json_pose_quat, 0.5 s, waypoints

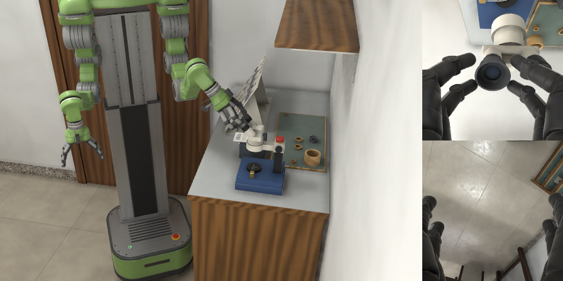R 373 -269 125, 0 0 -100, 0 100 0, 126, tips 18 -74 147, 18 74 147, -18 74 147, -18 -74 147. L 566 328 293, 32 56 -77, -87 49 0, 39, tips 19 28 147, 18 -28 147, -18 -27 147, -18 27 147. Base. Camera 1938 -200 1155, -81 24 -54, 29 96 -1
{"right": {"position": [0.373, -0.269, 0.125], "rotation": [0.001, 0.000, -1.000, 0.000], "gripper": 0.126, "thumb": [0.018, -0.074, 0.147], "index": [0.018, 0.074, 0.147], "middle": [-0.018, 0.074, 0.147], "ring": [-0.018, -0.074, 0.147]}, "left": {"position": [0.566, 0.328, 0.293], "rotation": [0.295, -0.474, 0.811, 0.172], "gripper": 0.039, "thumb": [0.019, 0.028, 0.147], "index": [0.018, -0.028, 0.147], "middle": [-0.018, -0.027, 0.147], "ring": [-0.018, 0.027, 0.147]}, "base": [0.000, 0.000, 0.000]}

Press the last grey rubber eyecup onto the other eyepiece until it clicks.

{"right": {"position": [0.372, -0.269, 0.125]}, "left": {"position": [0.521, 0.383, 0.329], "rotation": [0.252, -0.487, 0.824, 0.145], "gripper": 0.043, "thumb": [0.019, 0.030, 0.147], "index": [0.018, -0.030, 0.147], "middle": [-0.018, -0.029, 0.147], "ring": [-0.018, 0.029, 0.147]}}
